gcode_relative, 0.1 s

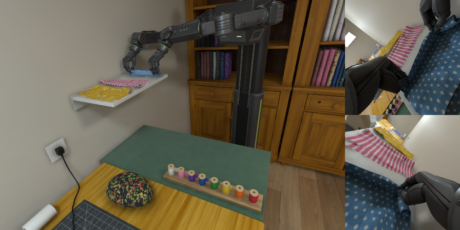R 711 -258 424, 5 1 -100, 97 25 5, 0, tips 19 47 99, 19 54 105, 5 36 102, -10 42 102, -23 44 92. L 639 -105 425, 5 1 -100, -99 -10 -5, 0, tips 13 -40 101, 19 -47 107, 4 -45 104, -10 -39 103, -24 -40 92. Base. Camera 1149 798 673, -49 -75 -45, -81 59 -9

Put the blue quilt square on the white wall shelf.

M100 (base) 2.1 1.1 0.0
